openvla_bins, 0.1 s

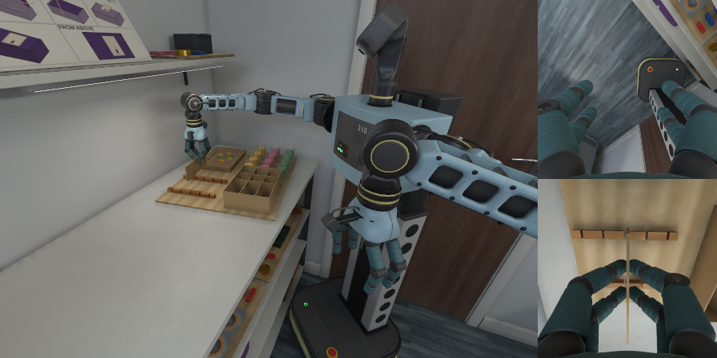R -287 -89 1029, -1 88 48, 98 11 -19, 0, tips 19 -6 131, 19 7 131, -19 7 131, -19 -7 130. L 164 150 449, 0 88 48, -34 -45 82, 76, tips 19 46 131, 19 -46 131, -19 -46 131, -19 46 131. Base. Camera 555, 1 -88 -48

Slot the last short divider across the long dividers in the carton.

137 130 123 128 115 121 0 128 128 128 128 128 128 128 128 128 128 128 128 128 128 128 128 128 128 174 128 128 128 128 128 128 128 128 128 128 128 128 128 128 128
